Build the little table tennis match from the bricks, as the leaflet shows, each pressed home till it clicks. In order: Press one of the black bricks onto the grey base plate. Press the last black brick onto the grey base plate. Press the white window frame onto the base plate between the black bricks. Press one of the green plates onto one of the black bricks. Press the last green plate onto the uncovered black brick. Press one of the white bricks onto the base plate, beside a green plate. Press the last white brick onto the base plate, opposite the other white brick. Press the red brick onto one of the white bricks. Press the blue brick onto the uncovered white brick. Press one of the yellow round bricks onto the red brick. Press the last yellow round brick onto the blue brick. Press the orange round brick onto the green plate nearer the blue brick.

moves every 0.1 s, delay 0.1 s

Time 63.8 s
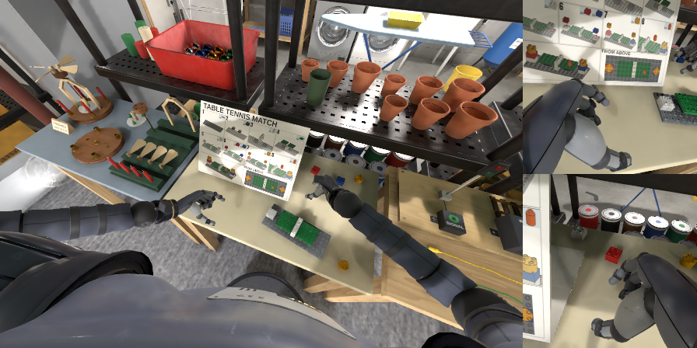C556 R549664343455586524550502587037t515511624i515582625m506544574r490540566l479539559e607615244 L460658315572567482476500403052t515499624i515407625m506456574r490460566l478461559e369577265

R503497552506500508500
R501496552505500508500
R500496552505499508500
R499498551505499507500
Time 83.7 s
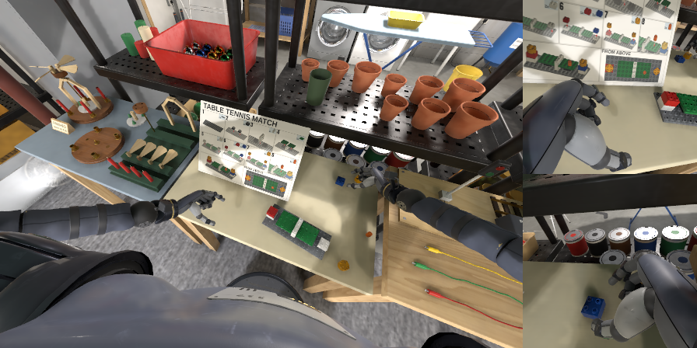C556 R592664353437570533546500589036t515511624i515582625m506543574r490540566l479540559e626588250 L460658315572567482476500403052t515499624i515407625m506456574r490460566l478461559e369577265

hold
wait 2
R499500500
hold
R499500499
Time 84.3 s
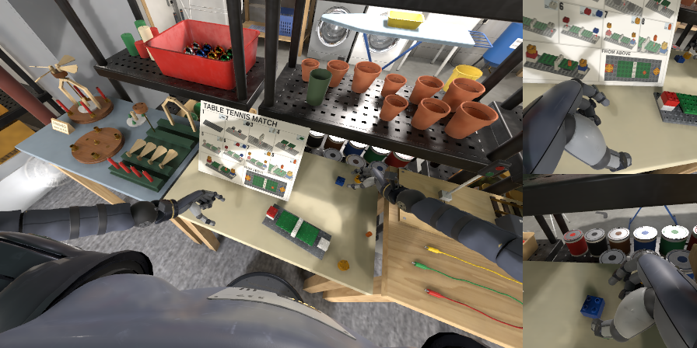C556 R592664353437570532546500589036t515511624i515582625m506543574r490540566l479540559e626588250 L460658315572567482476500403052t515499624i515407625m506456574r490460566l478461559e369577265

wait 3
Li500499500
Lt500503500i500496500
Lt500508500i500491500
Lt500511499i500490499
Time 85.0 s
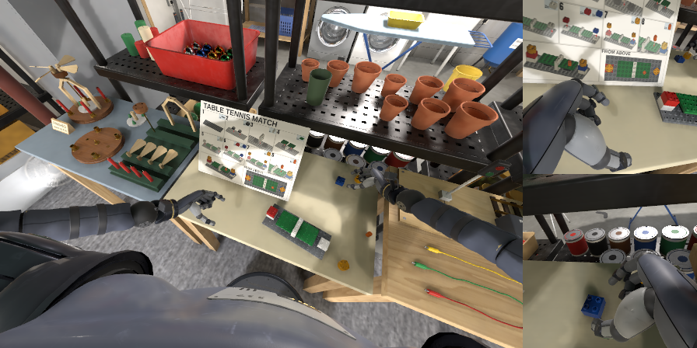C556 R591664353437570532546500589036t515511624i515582625m506543574r490540566l479540559e626588250 L460658315572567482476500403054t515500624i515406625m506456574r490460566l478461559e369577265

Lt500509498i500492498
Lt500505499
hold
hold
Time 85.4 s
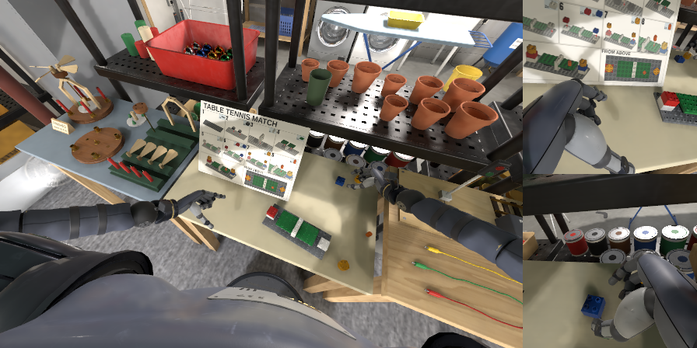C556 R591664353437570532546500589036t515511624i515582625m506543574r490540566l479540559e626588250 L460658315572567482476500403070t515511623i515397624m506456574r490460566l478461559e369577265

hold
R493509504t500505500i500495500 L502488500t500495502i500505501
R486517508500499500500 L502476500t500488502i500512501
R483519509t500505500i500495500 L499468501t500488501i500510500
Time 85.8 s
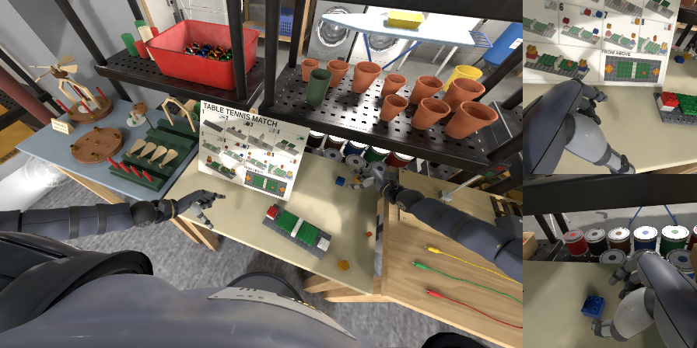C556 R591665354437570533546500589035t515512624i515581625m506543574r490540566l479540559e625590251 L461656315573566482476500403069t515511623i515399625m506456574r490460566l478461559e369576265

R486516508t500504500i500495500 L496466502t500489500i500506499
R491510503t500504500i500495500 L499478501i500508499
R498503501i500496500 L503492499t500494499i500511500
Rt500504500i500496500 Lt500490500i500504500
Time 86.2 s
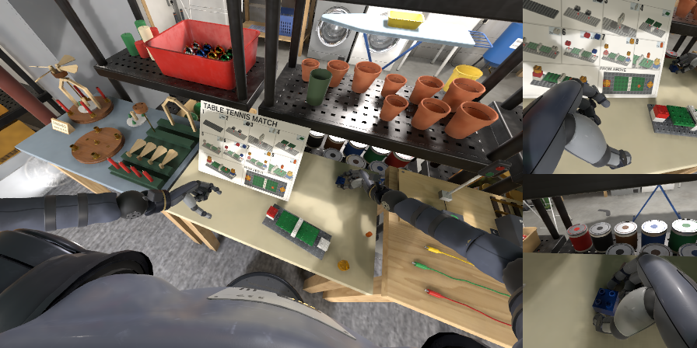C556 R584672356436570532545500589026t515518624i515574625m506543574r490540566l479540559e620595254 L460644316572567482476500403048t515497625i515412626m506456574r490460566l478461559e366566265

Rt500504500i500496500 Lt500490500i500504500
Rt500504500i500496500 Lt500496500i500506500m500500499
Rt500504500i500496500 Li500503500m500501500
Rt500504500i500496500 L500500500t500497500i500504500
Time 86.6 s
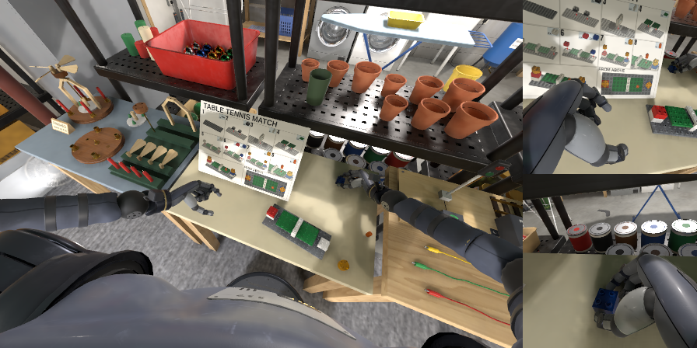C556 R585672356436570532545500589019t516523624i515569625m506543574r490540566l479540559e620596255 L461643316572567482476500403034t515487625i515421626m506456574r490460566l478461559e366566265

Rt499500500i500499500 Lt501488498i501511498m500500498r500500498l501500498
Rt500512497i501488497m500500499r500500499l500500499 Lt500498500i500498500m500499500r500500501l501500500
R499498500t502524493i504476492m500500497r500500497l500500497 Lr500500501l500500501
R497488498500499500500t503533488i505469487
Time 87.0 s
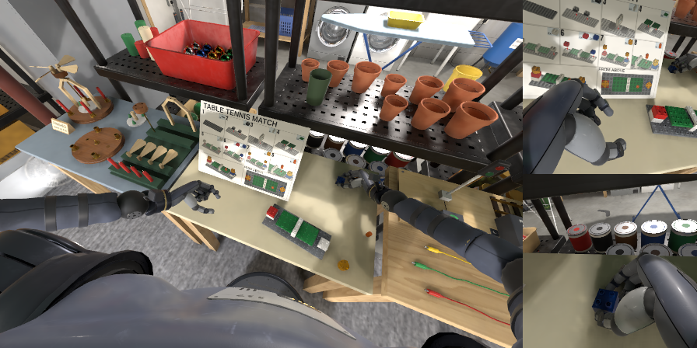C556 R585672356436570532545500589016t515524624i515567625m507543574r490540565l479540559e620596255 L461643316572567482476500403023t516481624i515428625m506456573r490460565l479461558e366566265

R492478494500496500500m500500497r500500497l501501498 Li500498500m500500501
R480476485500492500500t504533488i504468486m500500497r500500497l501501498 Lt500501500
R468479477500489500500m500500497l501501498
R461485471500487500500m500500497r500500497l500500498
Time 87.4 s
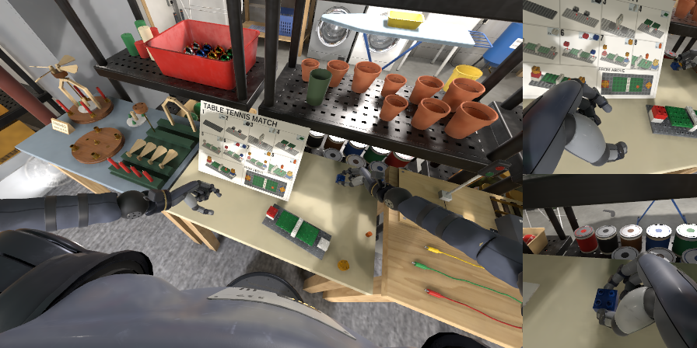C556 R580665353435570528540500592014t514526624i517566625m507544570r490540562l479540556e623593251 L461643316572567482476500403032t515485625i515421625m506456574r490460566l478461560e366566265

R459487470500486500500
R460484470500486500500t505533487m500500497r500501497l500500498
R463478472500486500500
R468473475500487501500m500500497l500501498
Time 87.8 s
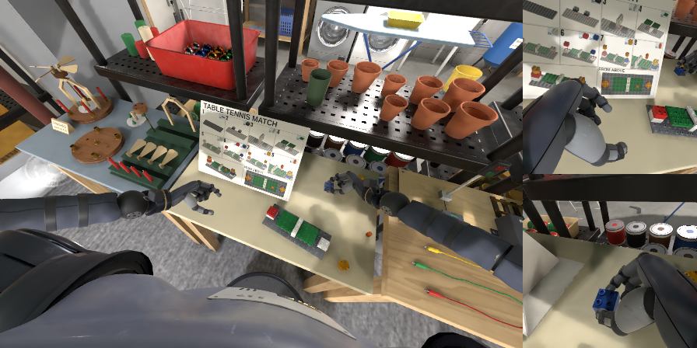C556 R564658340431571515521500598014t515526624i515566625m507544566r490540559l478540553e627589247 L461643316572566482476500403032t515485625i515421625m506456575r490460566l478461560e366566265

R475471479500488501500
R482474484499492500500m500501498r500501499
R489479489499496500500
R495488493500498501500
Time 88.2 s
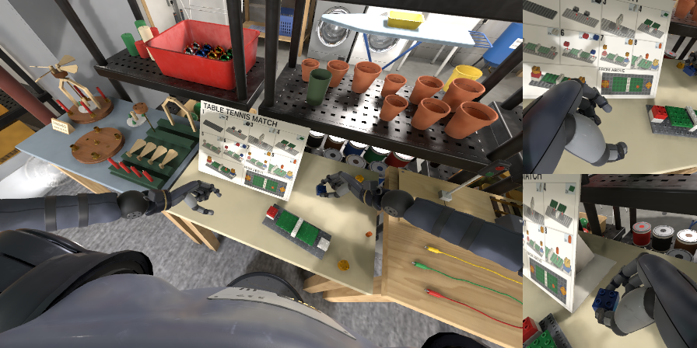C556 R553647331429571504505500600014t516526624i515566625m507544563r490541557l478541551e630581247 L461643316572566482476500403032t515485625i515421625m506456575r490460566l478461560e366566265

Rm500501500r500501499
R499500500
hold
hold
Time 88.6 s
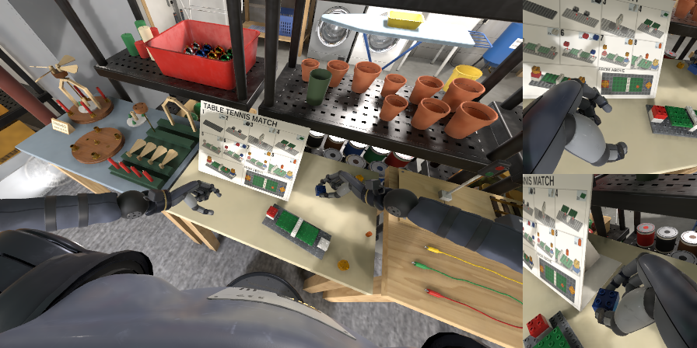C556 R551644329429570502503500600014t516526624i515566625m507545563r490542556l478541551e631579246 L461643316572567482476500403032t515485625i515421625m506456575r490460566l478461560e366566265

B500500493
B500500480
R501500500 L501500500 B500500464
R502500500 B500500450
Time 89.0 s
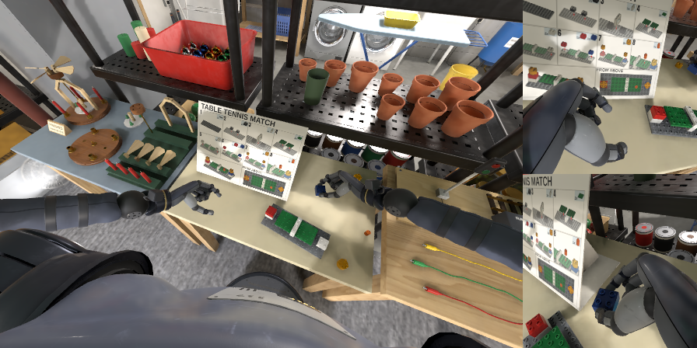C556 R551644329429570502503500600015t516526624i515566625m507545563r490542556l478541551e632579246 L461644316573566482476500403032t515485625i515421625m506456575r490460566l478461560e367566265

R503500499 B500500440
R502500499 L501500500 B500500432
B500500428
B500500427
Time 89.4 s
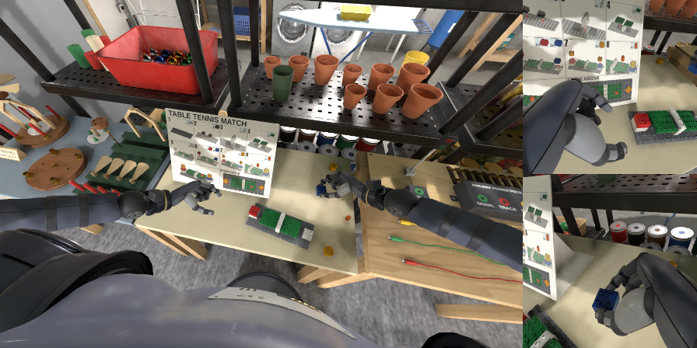C556 R552644329429570502503500600014t516526624i515566625m507545563r490542556l478541551e631579246 L461644316572567482476500403032t515485625i515421625m506456575r490460566l478461560e366567265

B500500429
B500500433
B500500440
B500500451
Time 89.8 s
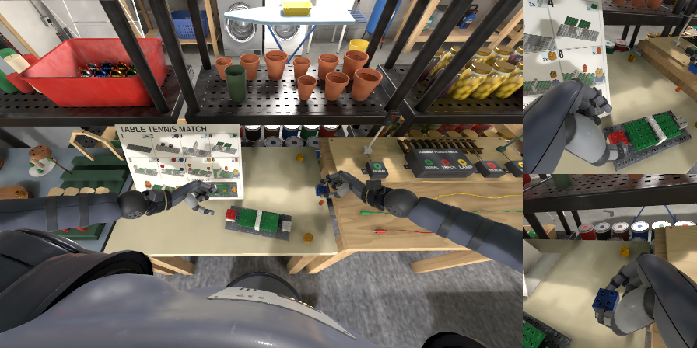C556 R552644329429570502503500600014t516526624i515566625m507545563r490542556l478541551e631579246 L461644316572567482476500403032t515485625i515421625m506456575r490460566l478461560e366567265

R499500500t502532487 B500500465
B500500479
L499500500
R498500501 L498500500
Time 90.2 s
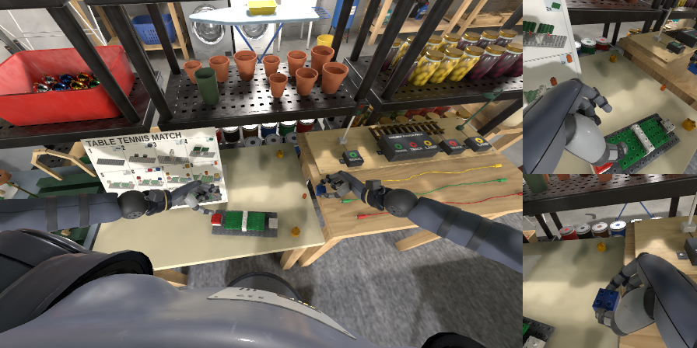C556 R551644329429570503503500600014t515526624i515566625m507545563r490542556l478541551e631579246 L461644316572567482476500403032t515485625i515421625m506456575r490460566l478461560e366567265

hold
hold
hold
R489503497
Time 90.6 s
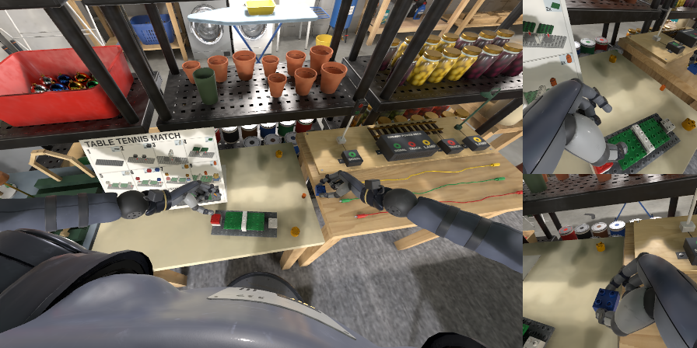C556 R551644329429570502503500600014t515526624i515566625m507545563r490542556l478541551e631580246 L461644316572567482476500403032t515485625i515421625m506456575r490460566l478461560e367566265

R476507494
R466512487
R462514482
R460514478
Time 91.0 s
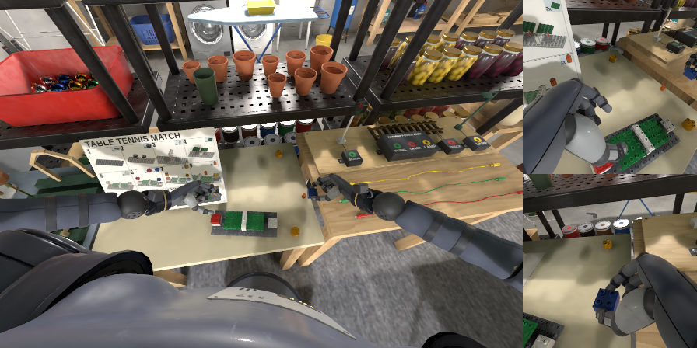C556 R542647326429570502503500600014t515526624i515566625m507545563r490542556l478541551e628589244 L461644316572567482476500403032t515485625i515421625m506456575r490460566l478461560e366566265

R459512475
R458510476
R457510478
R461515481e474529492
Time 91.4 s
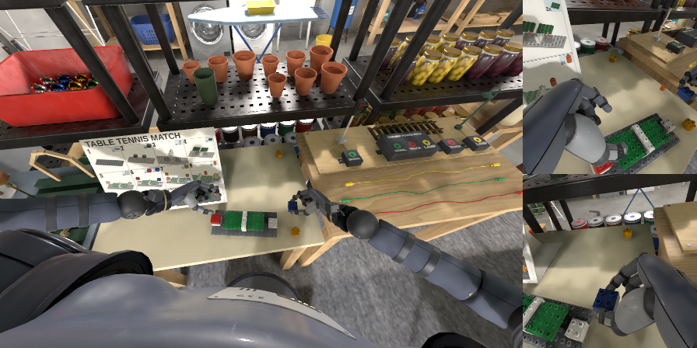C556 R525652316429570502503500600014t515526624i515566625m507545563r490542556l478541551e618606238 L461644316572567482476500403032t515485625i515421625m506456575r490460566l478461560e366566265

R469521485e476524493
R481522491
R491520495
R498512498
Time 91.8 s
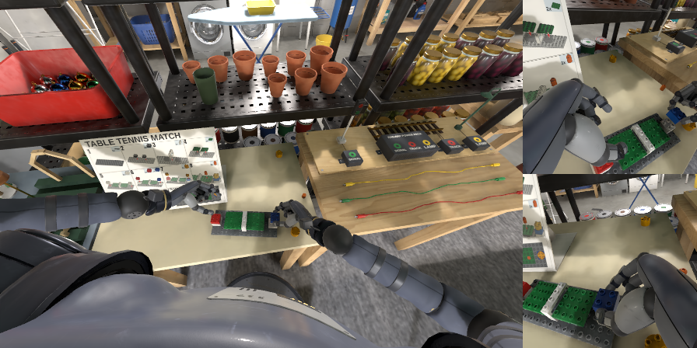C556 R512660310429570502504500600014t515526624i515566625m507545563r490542556l478541551e608616234 L461644316572567482476500403032t515485625i515421625m506456575r490460566l478461560e367566265

hold
hold
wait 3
R501499501
hold
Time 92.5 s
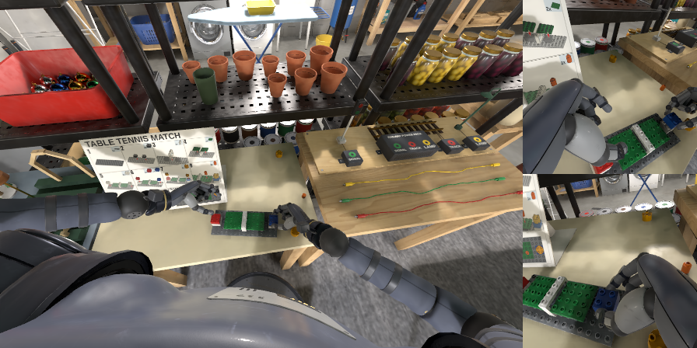C556 R511663309429570502503500600014t515526624i515566625m507545563r490542556l478541551e607618234 L461644316572567482476500403032t515485625i515421625m506456575r490460566l478461560e366566265

hold
hold
R499502499499500500500
R498504498
R499503499
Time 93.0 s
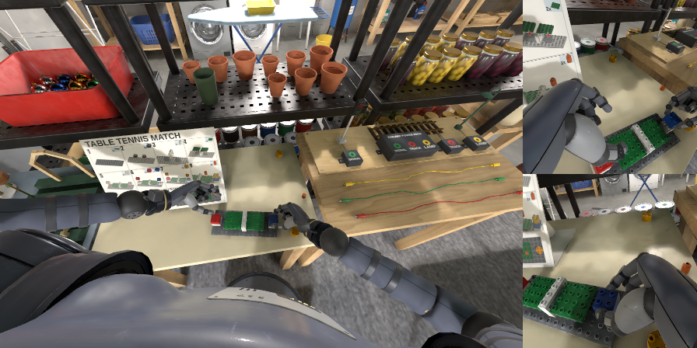C556 R511663309429570502503500600014t515526624i515566625m507545563r490542556l478541551e607617234 L461644316572567482476500403032t515485625i515421625m506456575r490460566l478461560e366566265

R500502500
R500503500
R500505500
R500507500
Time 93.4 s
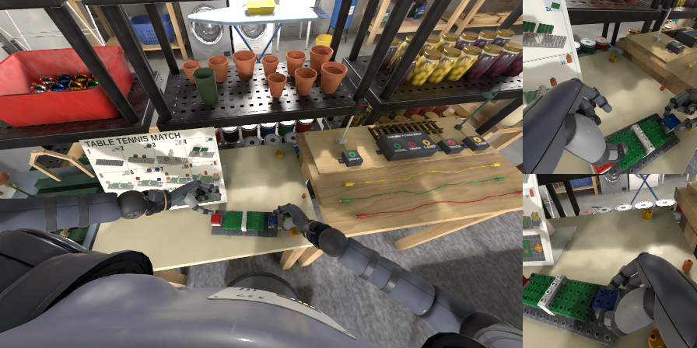C556 R511664309429570502503501600014t515526624i515566625m507545563r490542556l478541551e606618234 L461644316572567482476500403032t515485625i515421625m506456575r490460566l478461560e366566265

R500510500500501499500
R500513499
R500512499
R501511499502500499500
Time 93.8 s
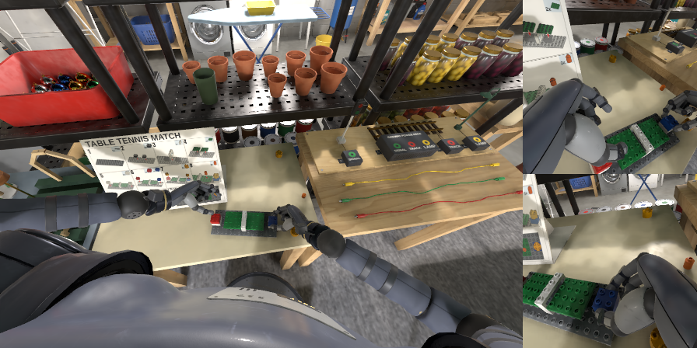C556 R511666310429570503504500600015t516526624i515566625m507545563r490542556l478541551e605619233 L461644316572567482476500403032t515485625i515421625m506456575r490460566l478461560e366566265

R501511499505500499500
hold
hold
R500510499499501498500
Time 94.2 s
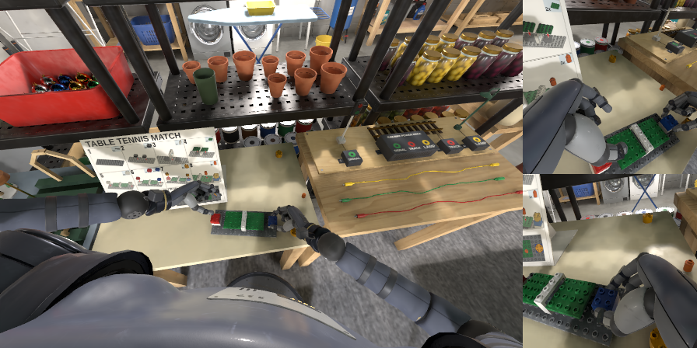C556 R511666310428569507503494600014t518526624i515566625m507545563r490542556l478541551e604620231 L461644316572567482476500403032t515485625i515421625m506456575r490460566l478461560e366566266

hold
hold
R500504500495501499500t500525492i504476491 L511501507500499500500t500503500i500497500
R500500501493501499500t500509498i501491498 L524502514500497500500
